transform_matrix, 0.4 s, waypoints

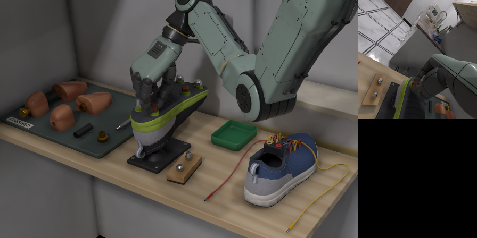R 575 -187 975, 17 -4 -98, 26 97 0, 2, tips 19 41 148, 21 70 149, 8 54 76, -14 52 67. Camera -183 850 1647, 48 -73 -49, -85 -53 -4
matrix: -0.950 0.261 0.170 0.575 0.258 0.965 -0.043 -0.187 -0.176 0.003 -0.984 0.975; gripper: 0.002; thumb: 0.019 0.041 0.148; index: 0.021 0.070 0.149; middle: 0.008 0.054 0.076; ring: -0.014 0.052 0.067

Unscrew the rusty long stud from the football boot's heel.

matrix: -0.850 0.507 0.146 0.576 0.500 0.862 -0.083 -0.188 -0.168 0.002 -0.986 0.975; gripper: 0.004; thumb: 0.019 0.039 0.148; index: 0.021 0.071 0.149
